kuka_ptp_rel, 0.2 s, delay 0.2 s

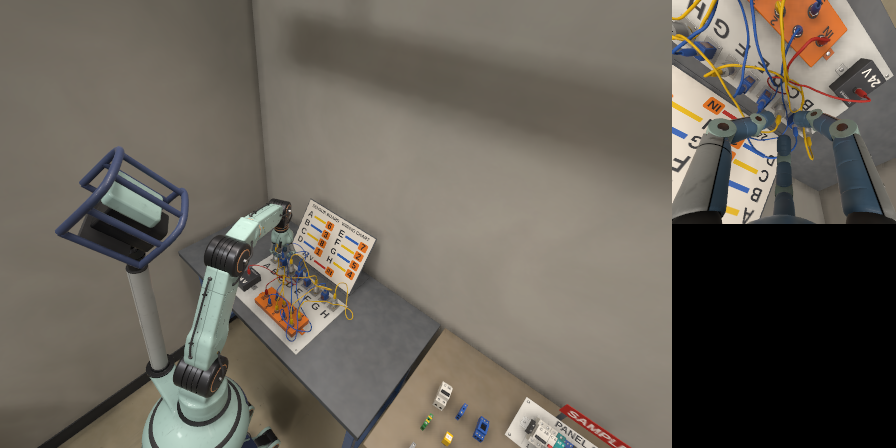R joints -25 18 82 -5 69 -75, 479 216 217, 6 1 -100, -21 98 0, 26, tips 0 -21 147, 18 11 146, -18 11 146. Torso joints 262. Base. Camera -123 -543 1191, 60 48 -64, 67 -74 7

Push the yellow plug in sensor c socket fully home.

PTP_REL {A1 0.01, A2 7.02, A3 -10.52, A4 0.57, A5 5.32, A6 -4.53}
GRIP(26.6)
